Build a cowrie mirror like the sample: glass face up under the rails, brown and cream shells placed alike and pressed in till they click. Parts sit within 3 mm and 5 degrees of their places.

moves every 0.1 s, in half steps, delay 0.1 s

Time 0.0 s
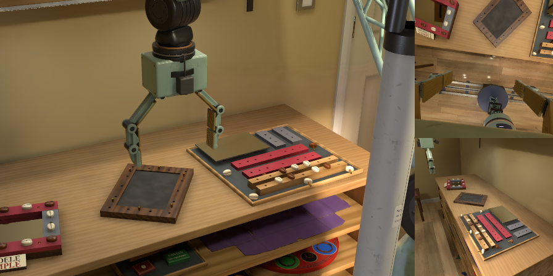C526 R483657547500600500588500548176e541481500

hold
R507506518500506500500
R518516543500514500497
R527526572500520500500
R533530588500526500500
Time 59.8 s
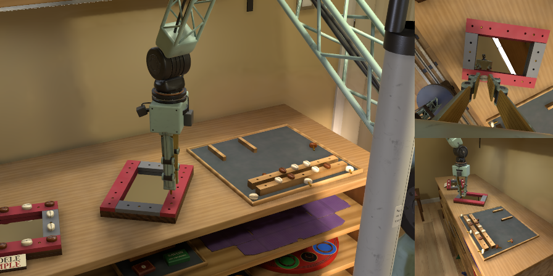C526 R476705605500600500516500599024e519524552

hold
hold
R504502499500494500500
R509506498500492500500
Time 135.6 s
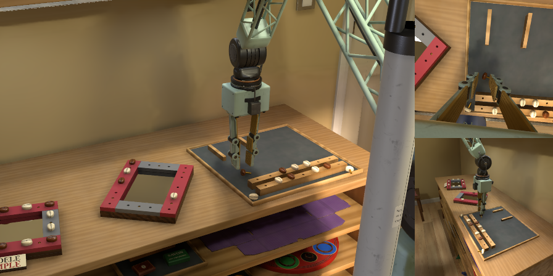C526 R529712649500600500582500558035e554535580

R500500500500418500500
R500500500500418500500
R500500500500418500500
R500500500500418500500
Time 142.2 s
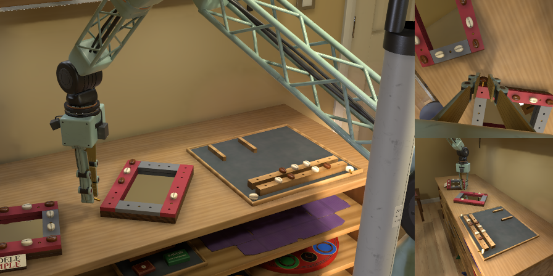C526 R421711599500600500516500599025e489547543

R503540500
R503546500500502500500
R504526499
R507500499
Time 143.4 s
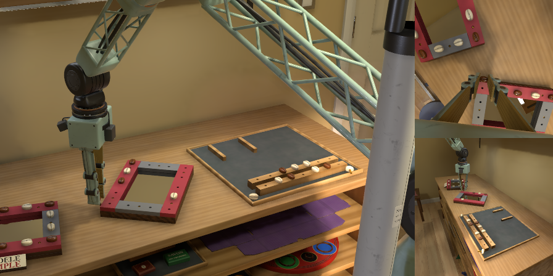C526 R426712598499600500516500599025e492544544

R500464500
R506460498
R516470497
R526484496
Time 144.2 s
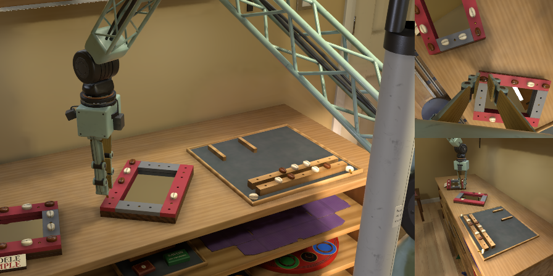C526 R432704597499600500516500599025e496537542

hold
hold
R500500500
R500502500
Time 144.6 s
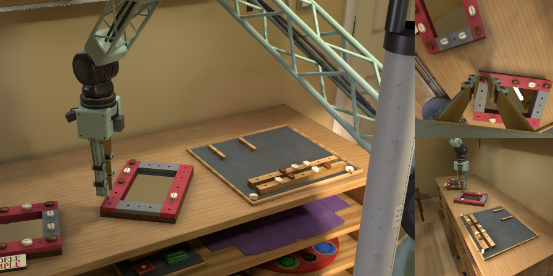C526 R432705597500600500516500599025e496538542

hold
hold
hold
R506502500488500502500
R508506501479500502500
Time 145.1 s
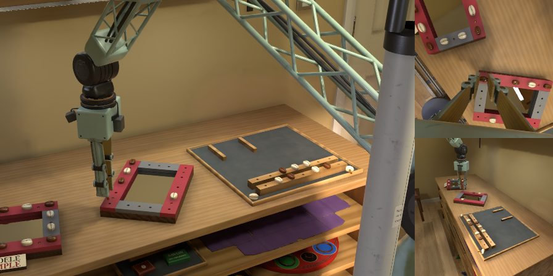C526 R432705597500600499516501599025e496538543

R505512503481500503500
R500514500
R502514499498500501500
R500514500501500502500
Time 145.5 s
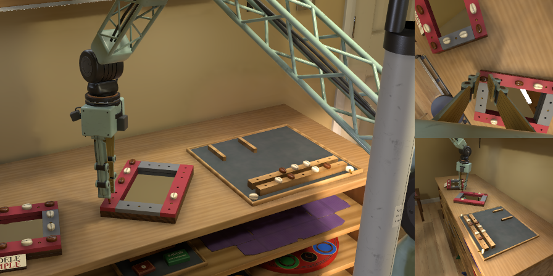C526 R433708597499599489516511598025e497543548

R503514500
R504516499
R504516499
R503516500
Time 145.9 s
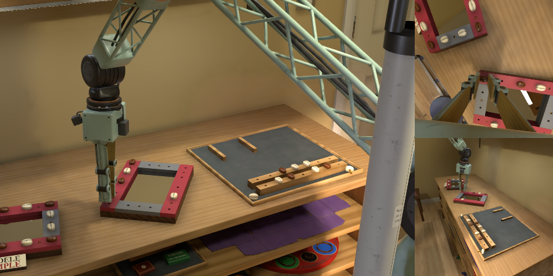C526 R434711597498599490516510598025e496544549

R503512500
R500508500
R500502500
hold
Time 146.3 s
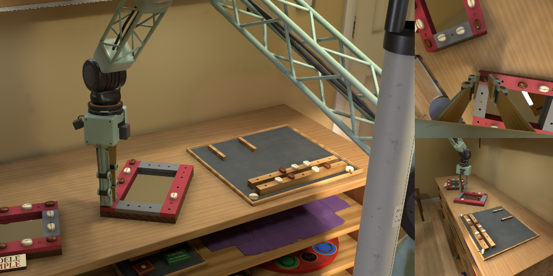C526 R434713597498599490516510598024e496545549

hold
R500502500500500500510
R500502500500500500508
hold
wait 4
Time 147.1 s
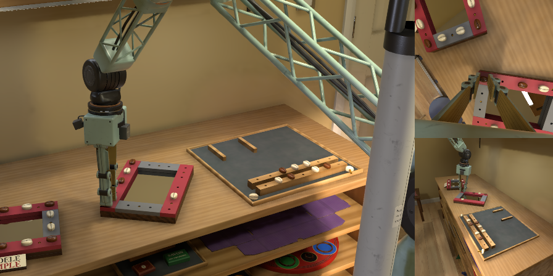C526 R434713597498599490516511598028e496545549

hold
hold
hold
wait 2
R503486497512500498500
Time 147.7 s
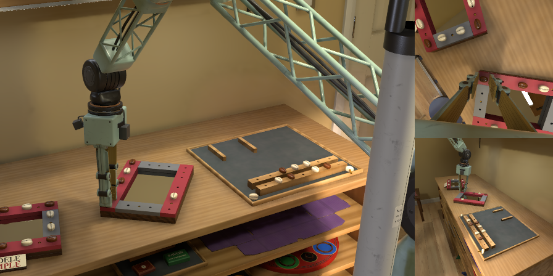C526 R434713597498599490516510598033e496545549

R505474496520500496467
R502472496519500497500
hold
hold
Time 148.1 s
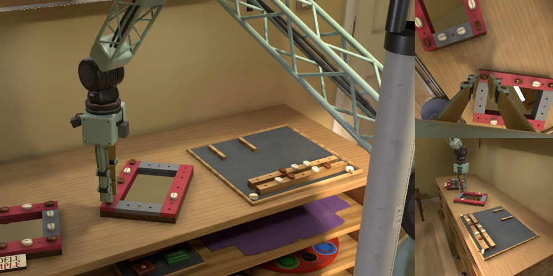C526 R434709597499600500517500599014e496539544

R499500498
hold
R500502500
R500514500
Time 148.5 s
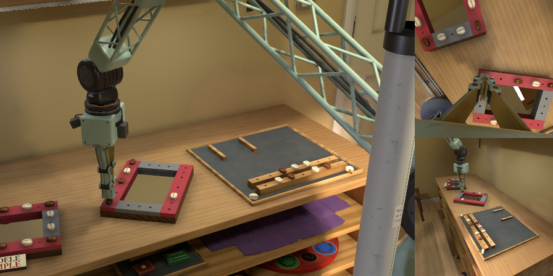C526 R434709597500600500516500599000e496539543

R500528500
R500536500
R500538500
R500542500
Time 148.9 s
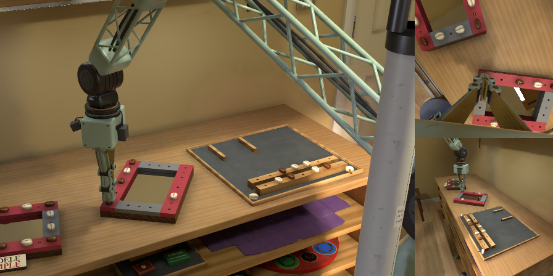C526 R434712597499600500516500599000e495541544

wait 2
R500518500
R506496500
R528482505500498500500
R555474509500496500508
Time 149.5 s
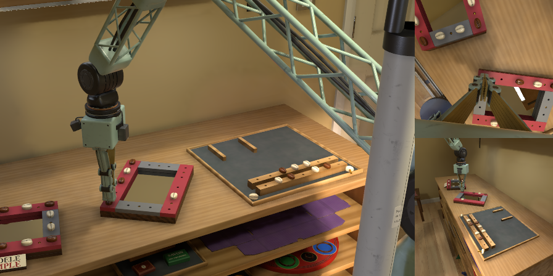C526 R436710597500600500516500599000e496539544

R581482512500494500500
R598494514500492500510
R608500516499492498500
R609498517499492498504
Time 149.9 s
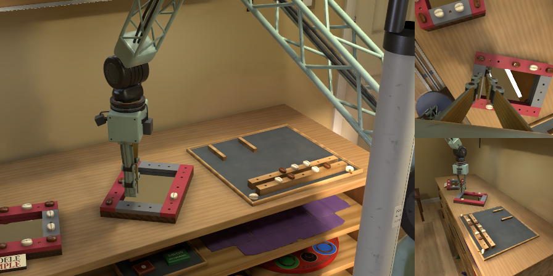C526 R456708600499600501511500599010e507530548

R608500519499492498500
R608500516500492497504
R608500516499492496500
R608500516499492496505
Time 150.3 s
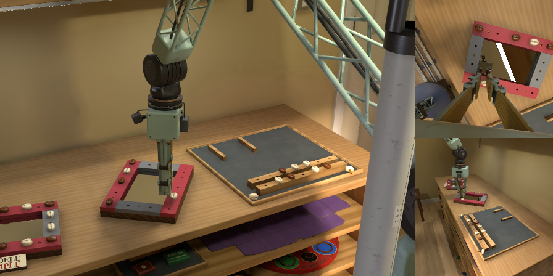C526 R478708604498600501505500600018e520525553

R608500516499492496500
R608500516500492497503
R606498517500492497500
R608500516500492497505
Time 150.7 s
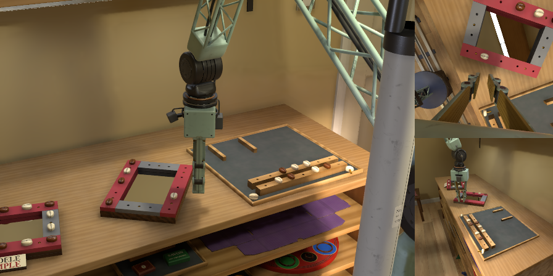C526 R501708608498600501499499600026e533521558

R607502514499494496500
R605500516499494496503
R601500517500492497500
R594500515500492497500
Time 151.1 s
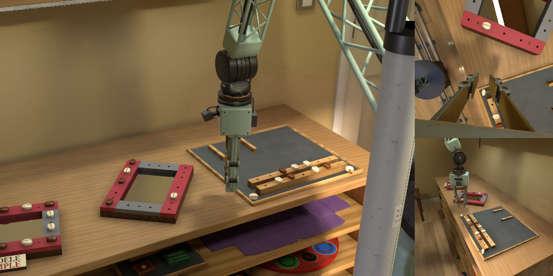C526 R523708611498600500493500600034e547518563

R572504510
R543508508499498496500
R518510503
R504510502
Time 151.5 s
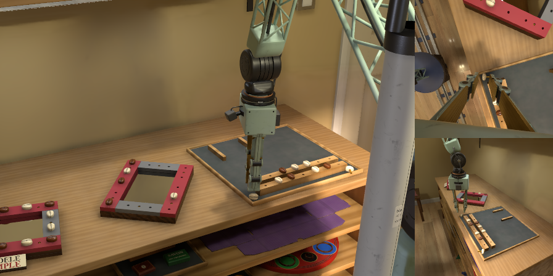C526 R534709613499600500491500600034e554518566

R500508500
hold
R500502500
hold
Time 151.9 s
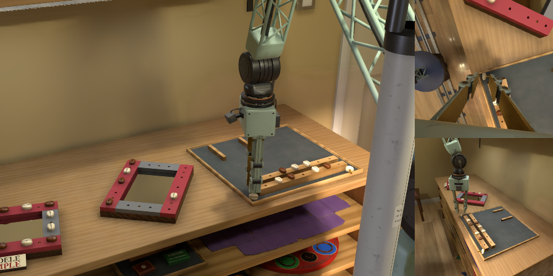C526 R534710613500600500491500600034e553519567

hold
hold
R500500500500500500488
hold
hold
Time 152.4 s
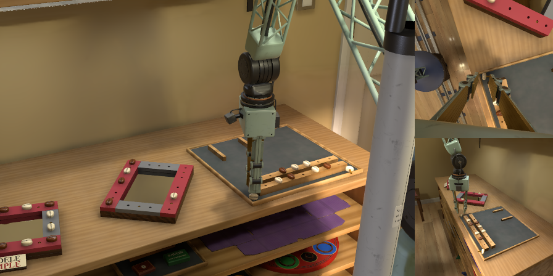C526 R534711613500600500491500600032e553519567

hold
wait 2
R500502500
R500510500500496500500
R500520500500494500500
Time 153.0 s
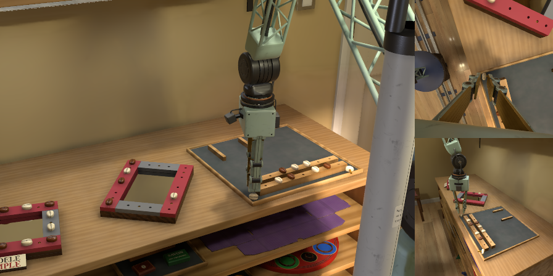C526 R534711613500600500490500600022e553520567

R500524500
R500522500
R500520500
R501518502
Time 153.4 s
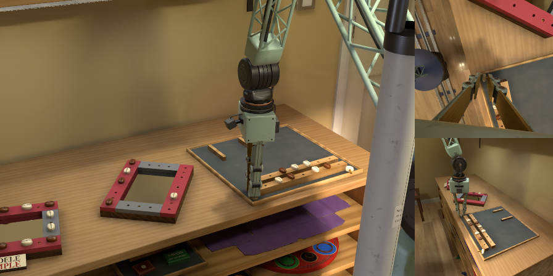C526 R534715613500600500488500599022e552523570

R500510500
R500502500
hold
R500500500501500502486
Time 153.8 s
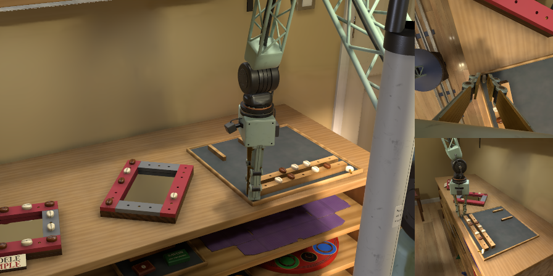C526 R534717613500600500488500599022e551524571

hold
R500500500500500500500
hold
hold
